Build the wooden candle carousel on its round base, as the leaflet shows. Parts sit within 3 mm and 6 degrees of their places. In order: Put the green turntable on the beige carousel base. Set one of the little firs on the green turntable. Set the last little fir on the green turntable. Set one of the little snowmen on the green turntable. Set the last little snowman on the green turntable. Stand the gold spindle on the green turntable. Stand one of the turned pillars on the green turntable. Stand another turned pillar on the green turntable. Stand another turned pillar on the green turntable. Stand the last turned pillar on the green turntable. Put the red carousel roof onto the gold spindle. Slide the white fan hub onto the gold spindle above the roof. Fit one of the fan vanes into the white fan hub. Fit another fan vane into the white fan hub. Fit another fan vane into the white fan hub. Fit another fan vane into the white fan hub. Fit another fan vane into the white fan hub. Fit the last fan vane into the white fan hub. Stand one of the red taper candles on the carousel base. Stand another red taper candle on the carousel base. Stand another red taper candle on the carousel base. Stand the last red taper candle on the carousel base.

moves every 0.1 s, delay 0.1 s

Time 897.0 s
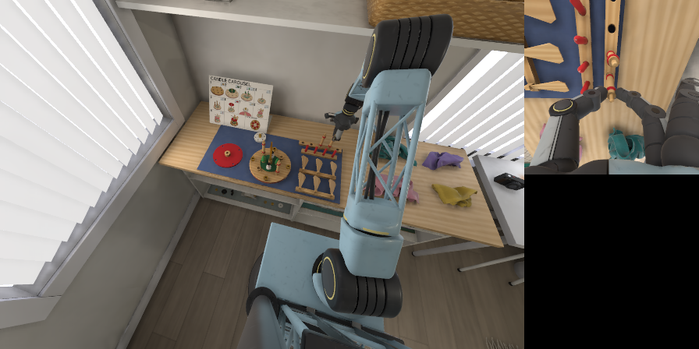C559 R606687431501600507526493596010t500482675i530615666m500515678r470618662e568543346

R491463493499499500500i500495503m500479491r500492506
R478460485499498500500i500496503r500492505
R464463478500496500500i500492505r500492505
R452472473500494500500i500493504r500492505
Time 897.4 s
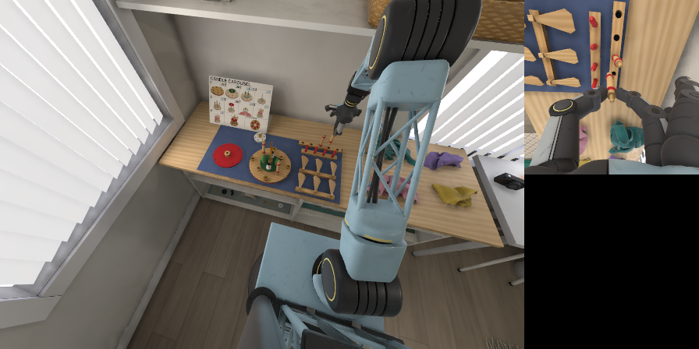C559 R597671424501600507522493597010t500482675i530609670m500515678r470608669e562531335

R445482473499494500500i500497502r500492505
R440493477499494500500i500497502r500492505e470482478
R436499482499494500500
R435505486499494500500i500499500r500496502
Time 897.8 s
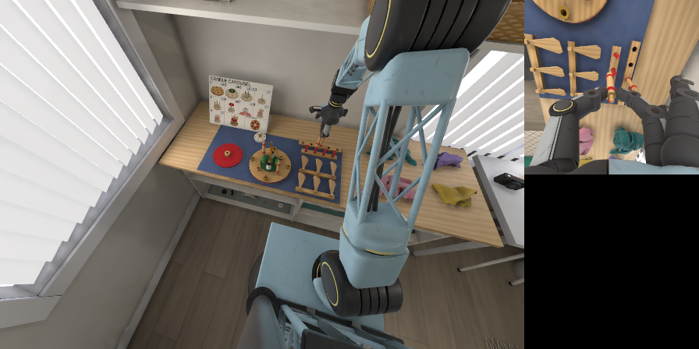C559 R571667414501600507513493599010t500482675i530603673m500515678r470599675e550522325

R436509489500494500500
R435512490500494500500i500499500
R436513491499494500500i500497502r500499500
R443516492499495501500i500496502r500499500
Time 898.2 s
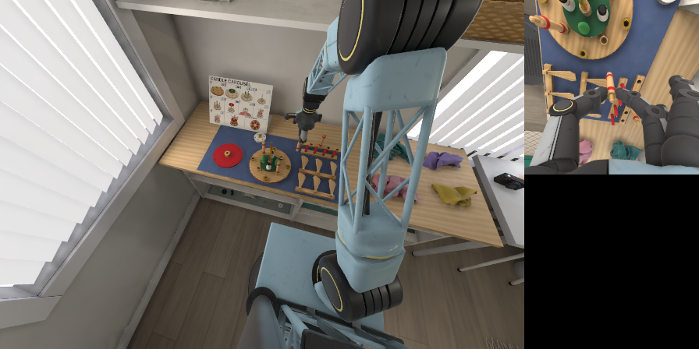C559 R543671410501600506504494600010t500482675i530602674m500515678r470597676e539522322

R453519494500496501500
R470519496500497501500i500499500r500498500
R485517498i500498500
R497512500
